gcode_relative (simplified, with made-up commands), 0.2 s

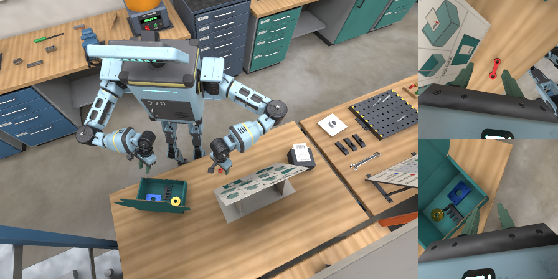R 405 -95 129, 39 -25 -89, -50 -87 2, 40. L 366 322 143, 5 6 -100, -64 -77 -8, 63. Base. Camera 764 339 1151, -49 -9 -87, -11 99 -4

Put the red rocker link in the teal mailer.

M100 (base) 0.7 -1.6 0.4
